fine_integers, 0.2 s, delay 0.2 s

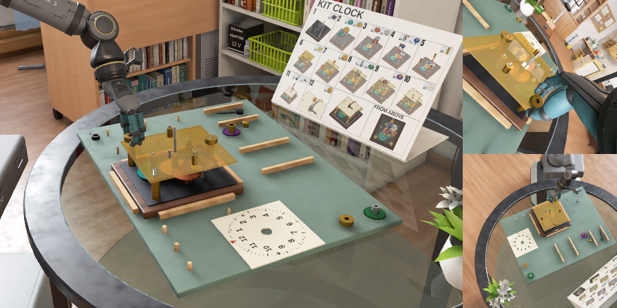R 452 -30 100, -1 0 -100, 47 -88 0, 33, tips 13 17 105, 20 63 106, 6 63 105. Base. Camera 574 -1083 649, 7 87 -49, 100 -6 3
45197,-3039,9960,-30458,-7571,72,3336,1290,1667,10489,2025,6254,10563,581,6272,10538,0,0,0

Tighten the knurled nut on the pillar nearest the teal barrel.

45128,-3000,10110,-24298,-19895,-47,3301,1281,1691,10487,2024,6233,10561,583,6265,10541,2,-1,1
